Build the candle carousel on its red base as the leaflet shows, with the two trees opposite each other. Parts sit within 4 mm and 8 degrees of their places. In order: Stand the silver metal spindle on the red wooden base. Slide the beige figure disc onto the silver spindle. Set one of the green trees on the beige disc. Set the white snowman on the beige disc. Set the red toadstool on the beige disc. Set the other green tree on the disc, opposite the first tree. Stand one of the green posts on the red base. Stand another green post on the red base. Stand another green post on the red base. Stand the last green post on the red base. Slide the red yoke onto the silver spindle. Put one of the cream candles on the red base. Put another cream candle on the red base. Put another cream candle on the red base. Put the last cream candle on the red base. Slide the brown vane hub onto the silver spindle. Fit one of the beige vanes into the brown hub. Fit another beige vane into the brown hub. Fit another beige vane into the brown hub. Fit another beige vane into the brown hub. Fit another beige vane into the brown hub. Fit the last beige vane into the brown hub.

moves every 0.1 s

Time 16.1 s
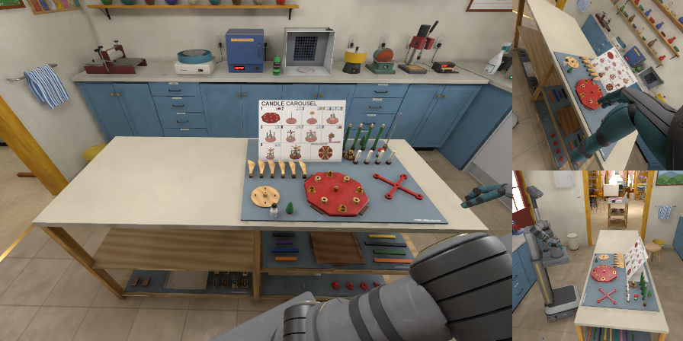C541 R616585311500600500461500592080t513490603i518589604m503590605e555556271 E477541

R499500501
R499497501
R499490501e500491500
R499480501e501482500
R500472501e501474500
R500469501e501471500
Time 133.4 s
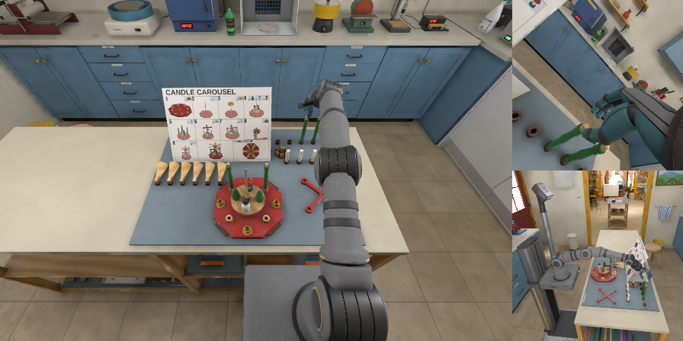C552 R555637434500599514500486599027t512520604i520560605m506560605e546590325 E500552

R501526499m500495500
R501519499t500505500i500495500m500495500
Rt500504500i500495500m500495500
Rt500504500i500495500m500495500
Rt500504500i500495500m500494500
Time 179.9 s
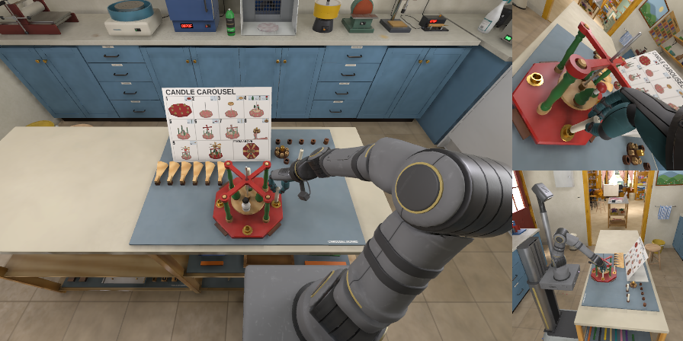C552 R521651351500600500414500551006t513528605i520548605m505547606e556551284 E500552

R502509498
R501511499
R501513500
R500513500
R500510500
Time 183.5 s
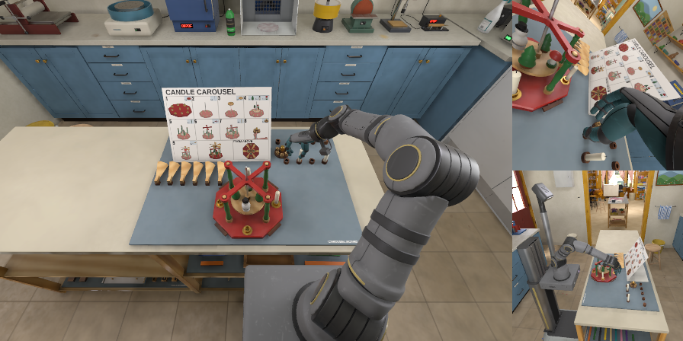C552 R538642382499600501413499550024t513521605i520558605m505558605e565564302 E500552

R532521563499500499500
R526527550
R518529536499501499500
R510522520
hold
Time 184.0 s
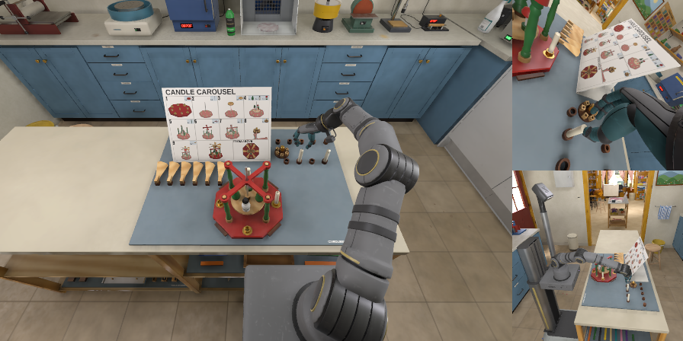C552 R548650403500600499413501550024t513521605i520558605m505558605e566585318 E500552

hold
hold
hold
hold
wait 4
R500509499
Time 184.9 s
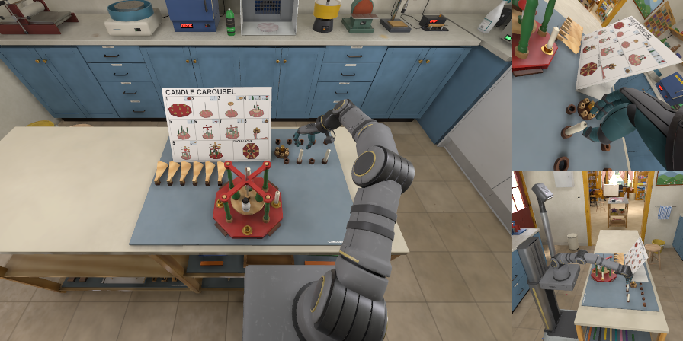C552 R549653404500600500414500550024t513521605i520558605m505558605e566586319 E500552

R500518499t500504500i500498500m500498500
R500525498t500506500i500495500m500496500
R500525499
R500519499t500505500i500495500m500496500
Rt500505500i500495500m500496500
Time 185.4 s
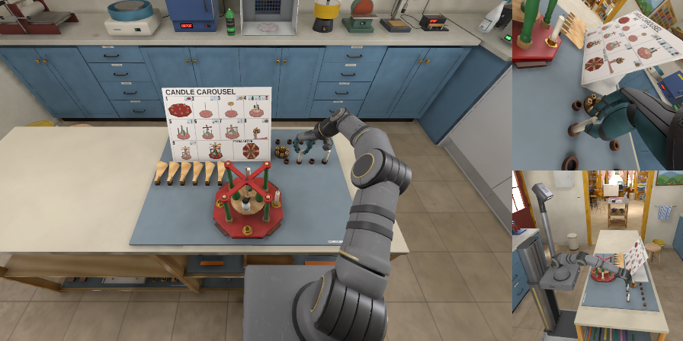C552 R549660404500600499414500550014t513527605i520553605m505554605e566589320 E500552

Rt500505500i500495500m500496500
Rt500505500i500495500m500496500
Rt500500499i500495500m500501500
Rt500504498i499499499m500499499
R500498500t501509497i499498499m500497499
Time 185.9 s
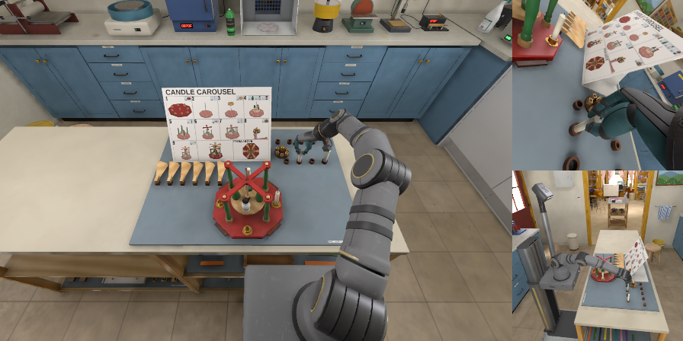C552 R549661404500600499414500550007t513529604i520548606m505551605e566590320 E500552

R500490500t501511496i499498498m500496498
R500479500500499500500t501508498m500497499
R500467497500496500500m500496498
R499458491499493499500i499496499
R496454477498487498500
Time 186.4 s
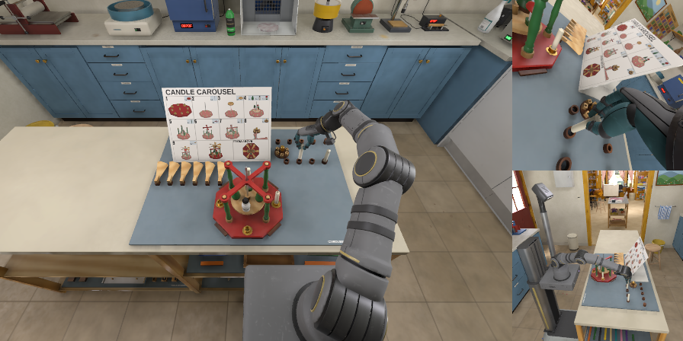C552 R549652403501600499412501547006t513531604i520549605m505551605e566586318 E500552

R492454463497482498500
R488460449497478497500t500508498
R485467439496476497500t500509497i499495498m500495498
R481474434496476497500t500510497
R478479432495476498500
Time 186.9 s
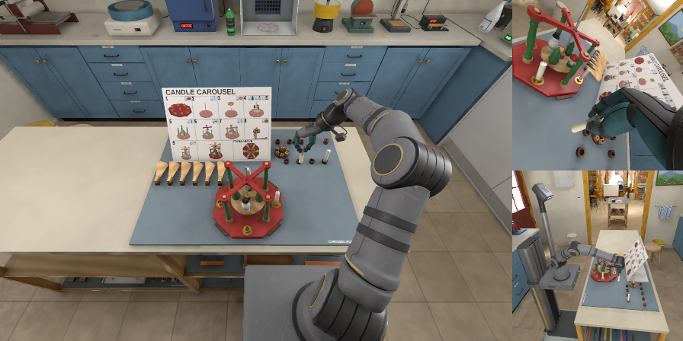C552 R544638383505600497402506520006t513531604i520548605m505551605e566570308 E500552

R475484431495478499500
R472488432495479501500
R470491432494481502500
R470493432493482503500
R471494431493484504500
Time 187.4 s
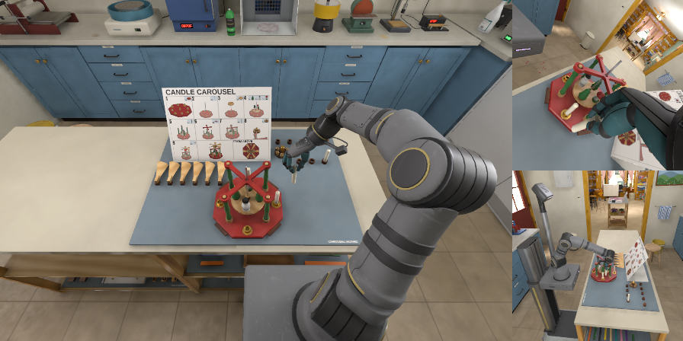C552 R533633356506600492400505493005t513531604i520548605m505551605e561557294 E500552

R472494431493485505500
R470494432493484505500
R466496435494483505500
R459499443497480505500
R452503453499478504500
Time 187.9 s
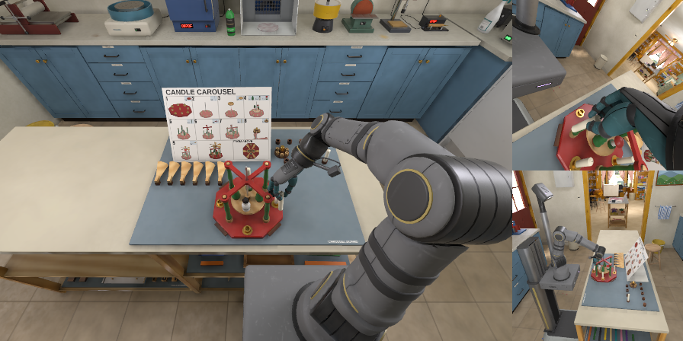C552 R519631332502599487405498470005t513531604i520548605m505551605e551549281 E500552

R446509467503477504500
R444517479505477504500
R448529489507478505500
R456539495507479505500
R469544499507483504500
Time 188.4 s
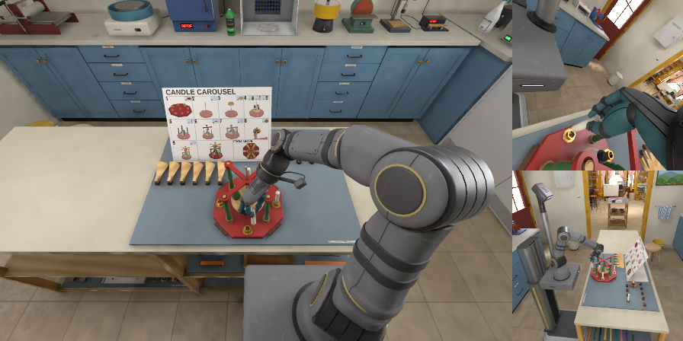C552 R500641325500600494418497443005t513531604i520548605m505551605e550551286 E500552

R481543500505488503500
R491531501504493502500
hold
hold
R500501500
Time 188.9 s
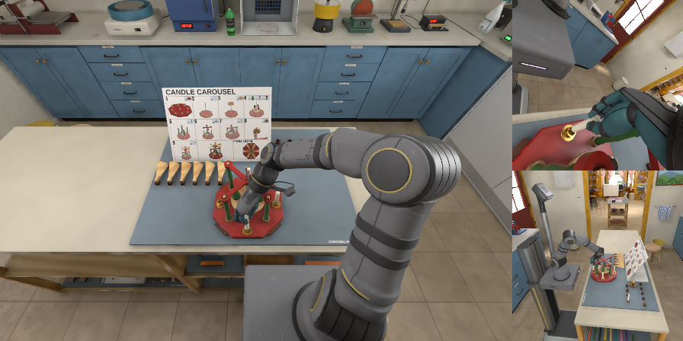C552 R496651325499600498423498436005t513531604i520548605m505551605e552556296 E500552

hold
hold
R501504501501500501500
R501507501502501501500
R502510501
R501511500
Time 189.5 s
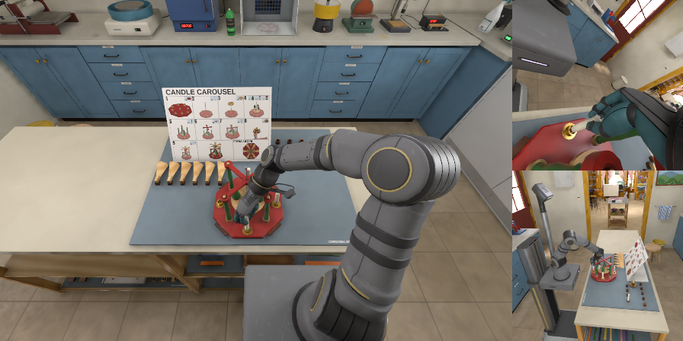C552 R496653325498600500423498437005t513531604i520548605m505551605e553556297 E500552

R501513500501500500500
R501513500
R501510500
hold
hold
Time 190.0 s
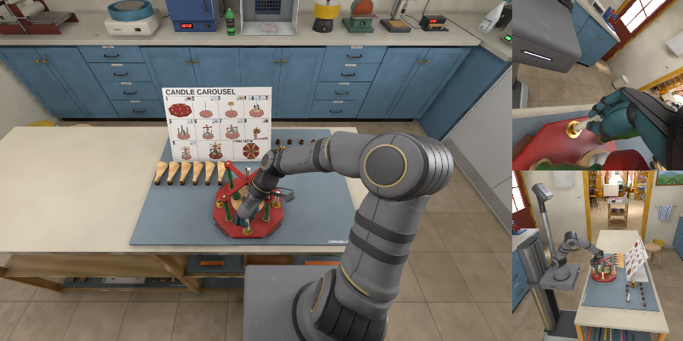C552 R496657325498600501423499436005t513531604i520548605m505551605e553558299 E500552

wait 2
Rt501507497i499497499m500496498
Rt500502500i500499500m500498500
Rt500499500i500501500m500501500
Rt500499500i500501500m500502500
Rt500498500i500502500m500502500
Rt500498500i500503500m500503500
Rt500493500i500506500m500506500
Rm500505500
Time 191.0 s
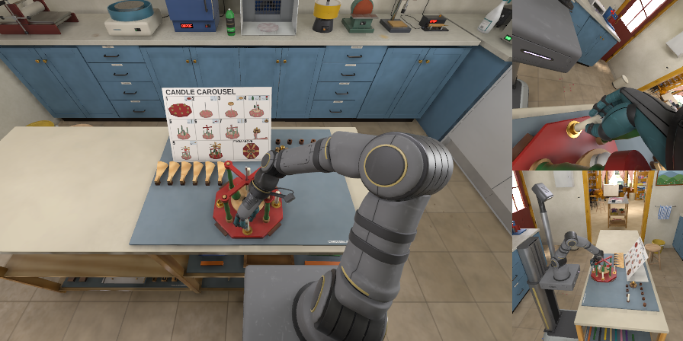C552 R496657325498600501423499436016t513526605i520553605m505556605e553558299 E500552

Rm500502500
Rm500499500
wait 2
R499488500
R499475499i500501500
R499461500500502500500
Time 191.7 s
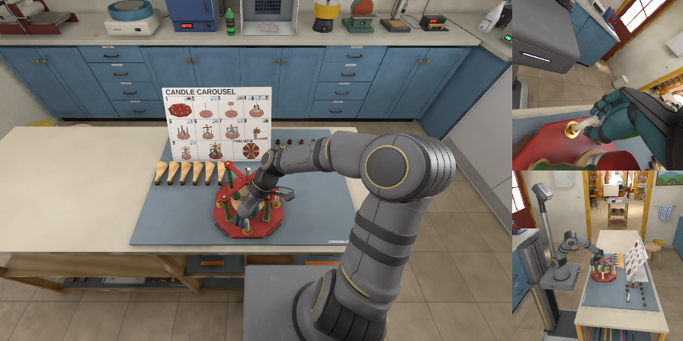C552 R496655325498600501423499436021t512523605i520556605m505556605e553557298 E500552

R501452501499504500500t500499500
R507447509499508500500
R515447518499512500500m500501500
R526453529499517500500
R536462540499520499500i500501500
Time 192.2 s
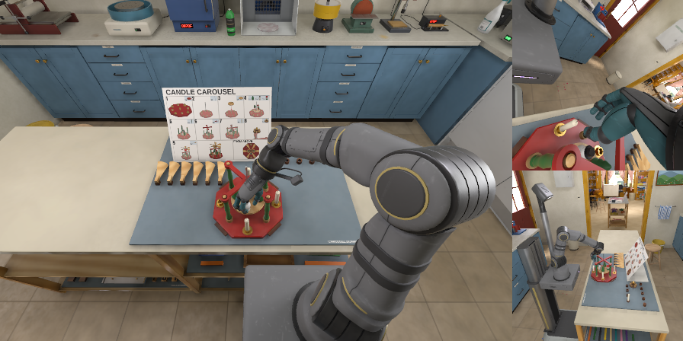C552 R499635329498600501416499446022t512522605i520557605m505557605e549550284 E500552

R545473547499523500500
R550483551499524500500t500499500
R553493552500525500500
R554499552500525500500
R554504551501525500500
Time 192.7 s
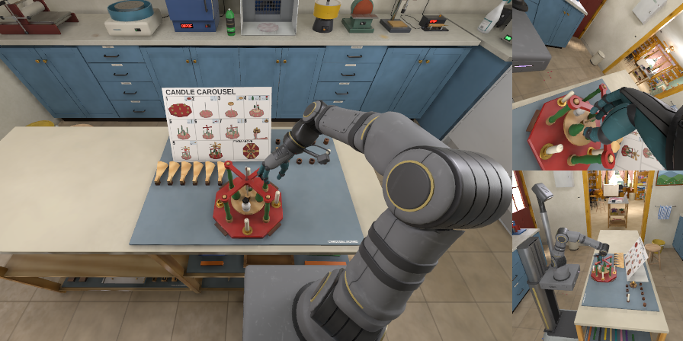C552 R517628348498600500403498474023t512521605i520558605m505557605e555552287 E500552

R554507551501525500500
R553509550501526500500
R552509549500526499500
R551509548500526499500
R550509548500526499500
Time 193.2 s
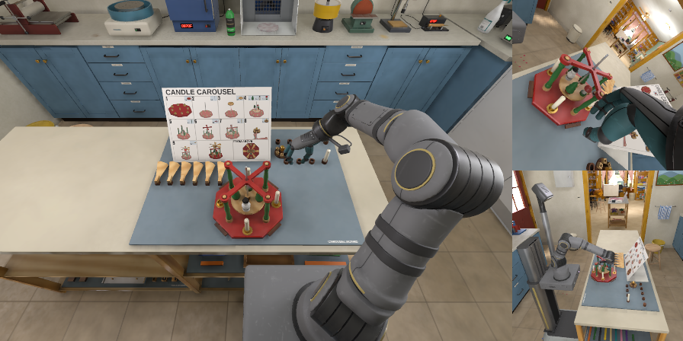C552 R537631367499600501400499509024t512521605i520558605m505557605e563558294 E500552

R550510547500526499500
R549511548500526499500
R549513547500526499500
R549516547500526499500
R548519547500525499500
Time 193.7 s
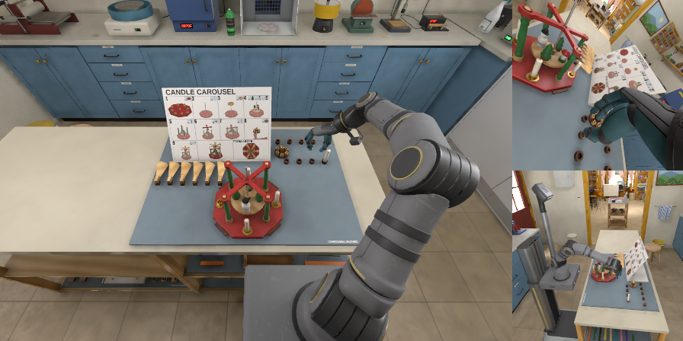C552 R557636385500600500409500542024t512521605i520558605m505557605e569567303 E500552

R546522546500525500500
R543527543500525500500
R540532539500525500500
R531535530500523499500
R521534521500519499500
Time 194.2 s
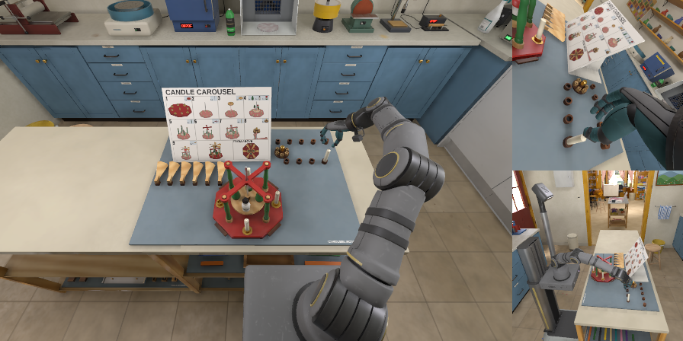C552 R573646401499600499428500569024t512521605i520558605m505557605e572582313 E500552

R511525512
hold
hold
R501501501501501500500
R500500500
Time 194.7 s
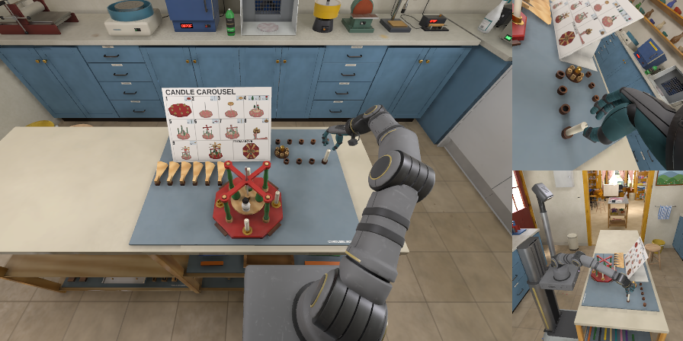C552 R576653404500600499436501576024t512521605i520558605m505557605e573586315 E500552

hold
hold
R500509500
R501518499t500503500i500498500m500498500
R501525499t500506500i500496500m500496500
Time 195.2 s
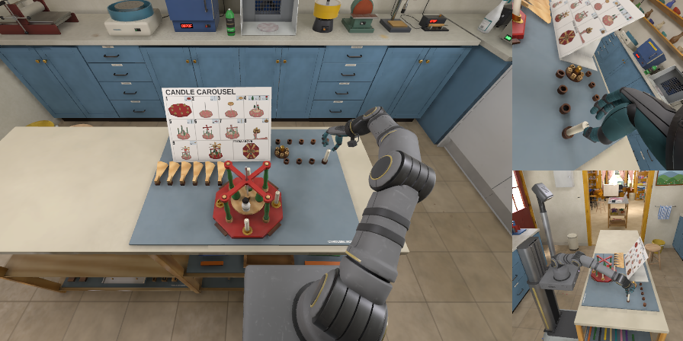C552 R576654404500600500436500577024t512521605i520558605m505557605e573586315 E500552

R501525499i500496500
R500517500t500505500i500496500m500496500
Rt500505500i500495500m500496500
R500503500t500504500m500496500
Rt500505500i500495500m500496500
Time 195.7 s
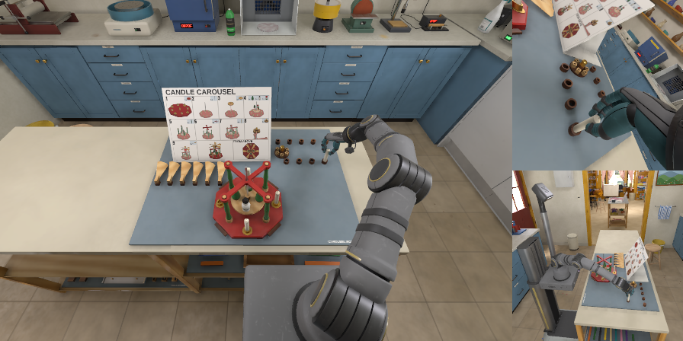C552 R576661404500600499436500577010t512528605i520551605m505552605e574589315 E500552

Rt501500500i500495500m500496500
Rt500502499i499499500m501500500
R500499500t501506498i499499499m500499499
R500490500t501512496i499498498m500498498
R499479500500501499500m500496498
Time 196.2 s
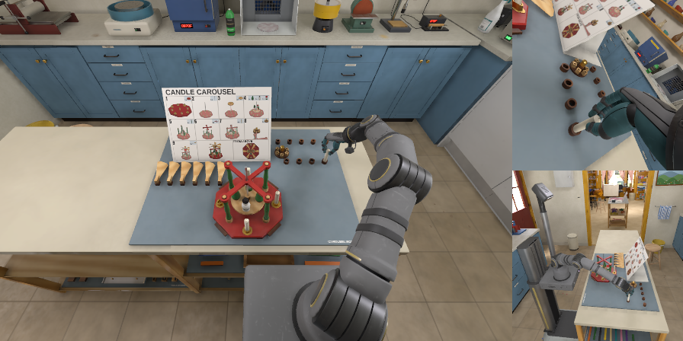C552 R576661404500600499436500577007t513530604i520550605m505550605e574589315 E500552

R495465500499504499500t500507498m500497499
R488457499498509500500m500496499
R474453498498515500500
R459453496497521500500t500507498i499496499
R444459494497524500500t501509497m499495498
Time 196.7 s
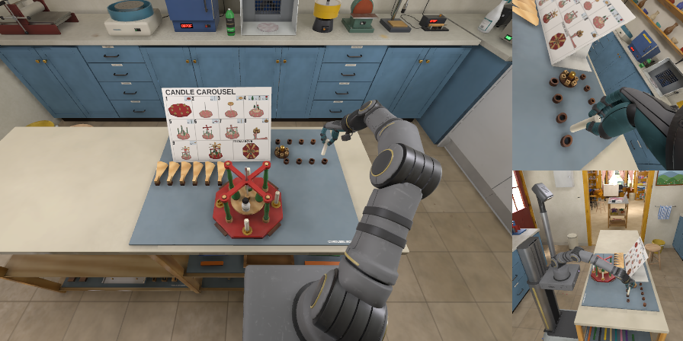C552 R570646404500600498446502584007t513530604i520549605m506550605e568576312 E500552

R436465492496525501500t501510497
R431472489497524501500i499495499
R429477487498523501500
R428481483499522501500
R428484480500520502500
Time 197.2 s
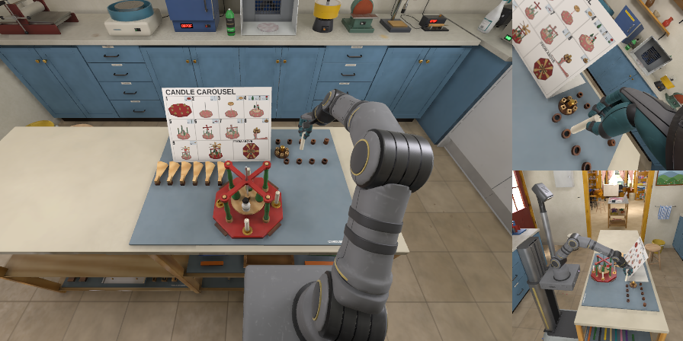C552 R544635400498600494476505597006t513531604i520549605m505550605e550561304 E500552

R429487476501518502500
R429490474501515502500
R429492473502513502500
R429494474501512502500
R428494475501511502500
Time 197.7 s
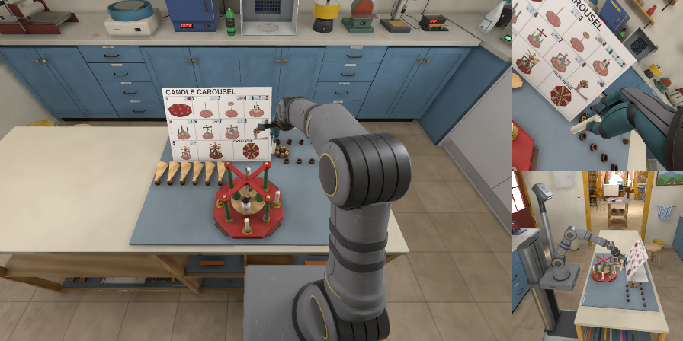C552 R516631390495600497496503600006t513531604i520549605m505550605e535554294 E500552

R427494477500511502500
R427494477500511501500
R427495477500512501500
R430497472500514501500
R433500467500517500500
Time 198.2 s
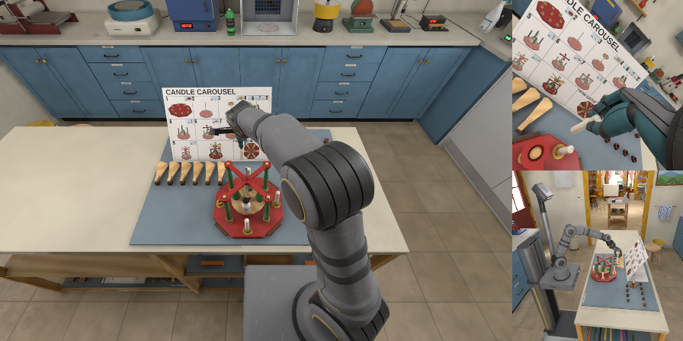C552 R488629381493600498512503599006t513531604i520549605m505550605e522555289 E500552

R443504459501520499500
R454509453501523498500
R468515449502525497500
R481522448501526496500
R491533451501526495500t500509497m500494497
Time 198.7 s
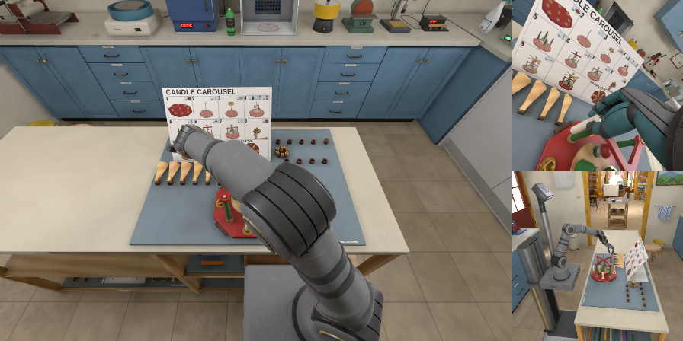C552 R470633363495600501540501592006t513531604i520549605m505550605e511557281 E500552

R498542456501525495500
R501547467501521495500
R502544479500517496500
R502532489
hold
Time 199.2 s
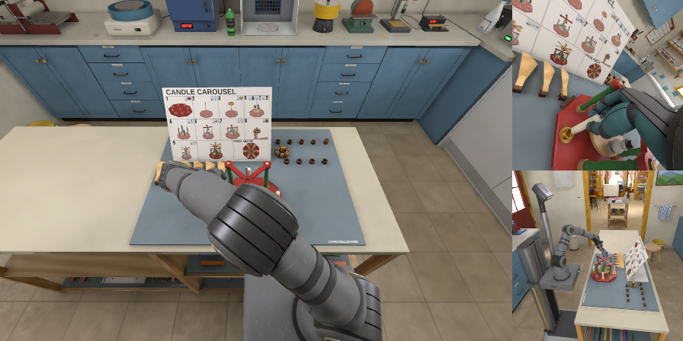C552 R469649351502600502563497577006t513531604i520549605m505550605e501563279 E500552

hold
hold
R501500501500500500500
R501500501
hold
R501503500502500500500
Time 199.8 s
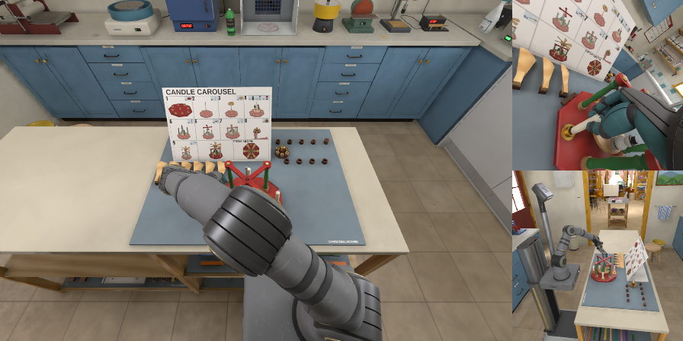C552 R469651350502600502565497576006t513531604i520549605m505550605e500564279 E500552

R501506500504500499500
R501509500
R501510500
R501511500
R501512500
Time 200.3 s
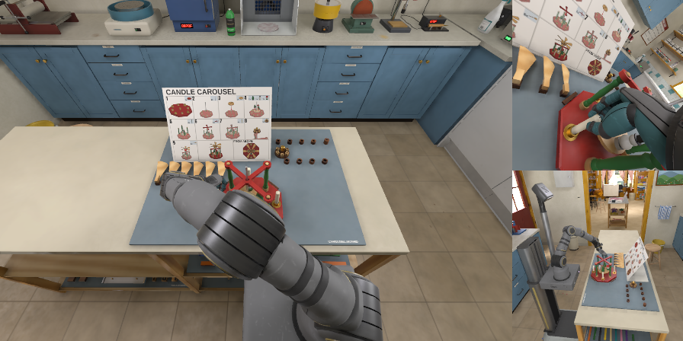C552 R470655350503600505565494576006t513531604i520549605m505550605e498565279 E500552

hold
Rt499509497m500495498
hold
hold
Rt500504499i499498499m500497499
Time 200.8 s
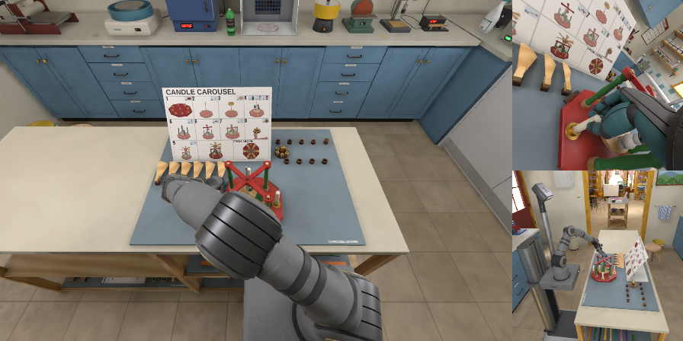C552 R469656350503600505564494576005t512531604i520549605m505550605e497566279 E500552

Rt501500500i500501500m500499500
Rt500499500m500501500
Rt500499500i500502500m500502500
R501501501t500498500i500502500m500503500
Rt500497500i500503500m500503500
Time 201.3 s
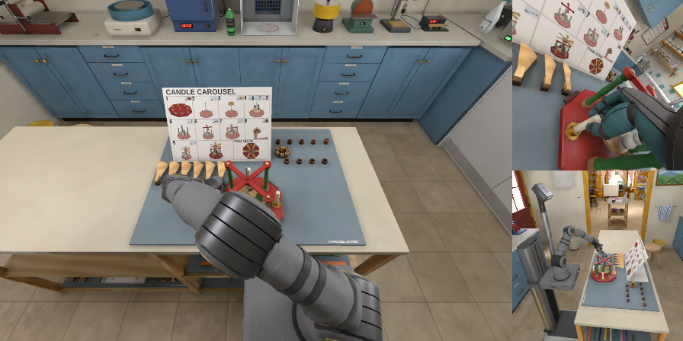C552 R470657350503600505564494576011t512528605i520551605m505553605e497566279 E500552

Rt500494500i500506500m500506500
Ri500505500m500504500
Ri500503500m501502500
hold
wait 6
R502487501
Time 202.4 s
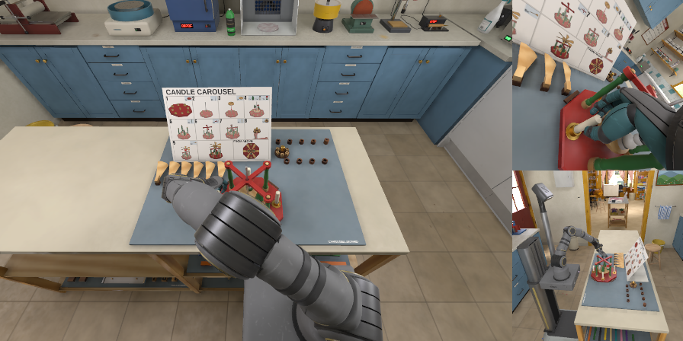C552 R470657350503600505564494576020t512523604i520556605m506557605e497566279 E500552

R503474502t501499500i500501500
R505458504500498501500
R507449506499495501500t500498500m500501500
R514443512498490501500t500498500i500501500
R522443519497485501500t500498500i500501500m500502500
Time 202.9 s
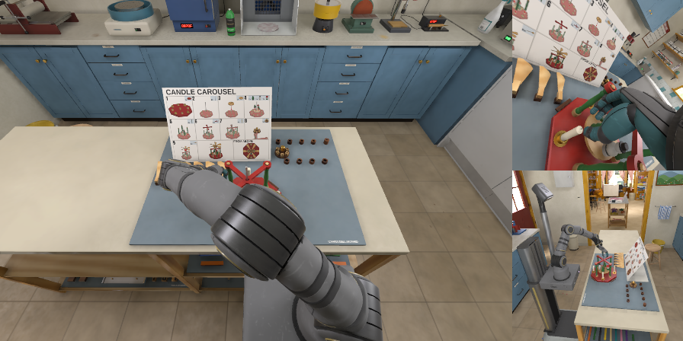C552 R471644352502600505562495578022t513522604i520557605m506557605e505560277 E500552

R533452527495480501500i500501500
R540465533494477501500t500498500i500502500
R544480540494476502500t500499500i500501500m500501500
R546493545494475502500t500499500i500501500m500501500
R548506549494475502500t500499500i500501500
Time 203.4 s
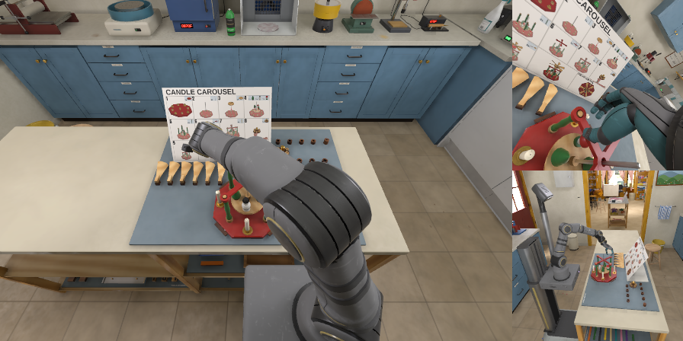C552 R485629364499600497536503593026t512520604i520559605m506559605e519552280 E500552

R549515552494475502500m500501500
R550521553495476501500t500499500
R550524553497476501500t500499500i500501500m500501500
R551525553499476501500t500499500
R552525552500475502500
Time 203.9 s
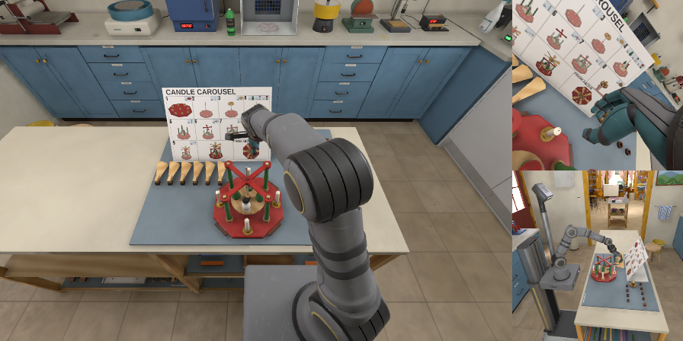C552 R502636382500600490507510599028t512519604i520560605m506560605e525556293 E500552

R552525552502475502500
R550525552503474502500
R546526552504474502500
R542527552505474502500
R537531549505474503500
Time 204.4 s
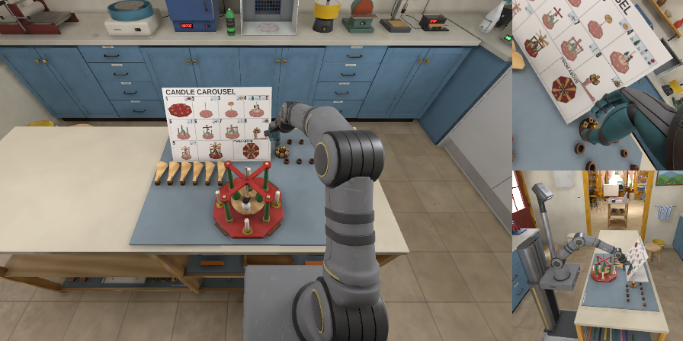C552 R522647404502600493470507595029t512518604i520560605m506560605e541568312 E500552

R533535545506475503500
R525539535505478503500
R518538524505483503500
R509529512503489502500
hold
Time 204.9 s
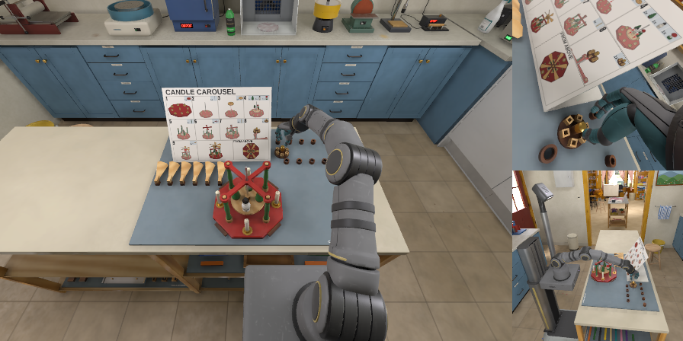C552 R531659417501600499446501584029t512518604i520560605m506560605e553588323 E500552

hold
hold
R500500500
hold
hold
R500507500
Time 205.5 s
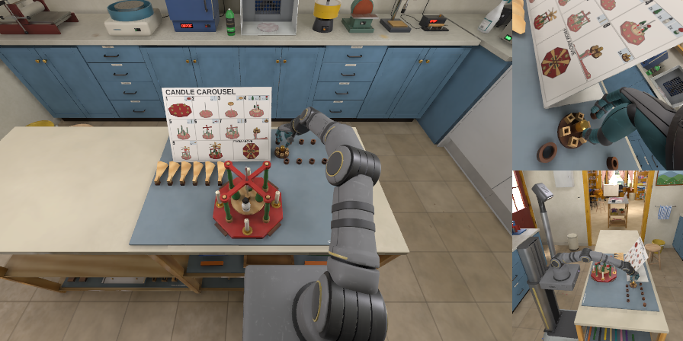C552 R532662418500600500443500582029t512518604i520560605m506560605e553590324 E500552

R500515500500499501500t500503500i500497500m500497500
R499521500t500505500i500495500m500495500
R500521500i500495500
R500516500500500500500t500504500i500494500m500495500
Rt500504500i500494500m500495500
